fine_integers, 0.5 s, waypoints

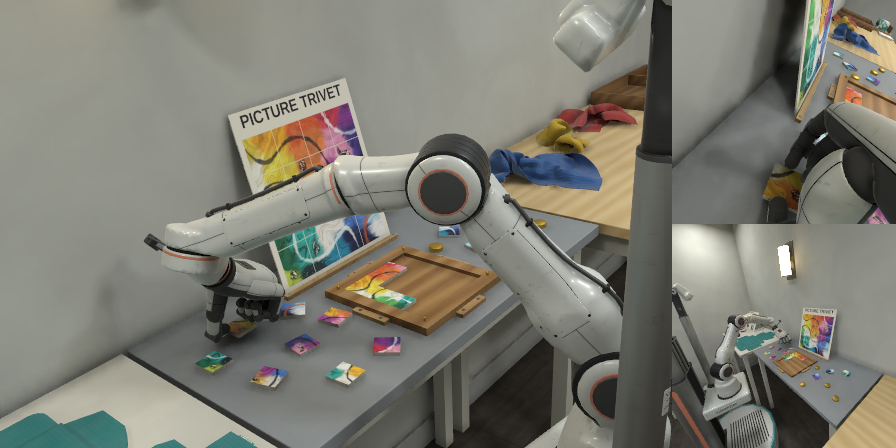R 680 249 834, 26 6 -96, 22 -97 0, 23, tips 24 35 155, 24 98 157, 9 62 98, -14 59 87, -30 57 79. Base. Camera -380 777 1528, 74 -54 -40, -62 -78 -8
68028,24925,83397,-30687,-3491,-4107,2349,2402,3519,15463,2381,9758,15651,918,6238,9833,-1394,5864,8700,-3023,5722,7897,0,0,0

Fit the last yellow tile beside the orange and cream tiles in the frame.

66824,21192,85232,-29162,-8920,-3942,861,2435,4584,15190,2561,8660,15290,919,6240,9481,-1483,5942,8368,-3032,5721,7682,11,41,-1
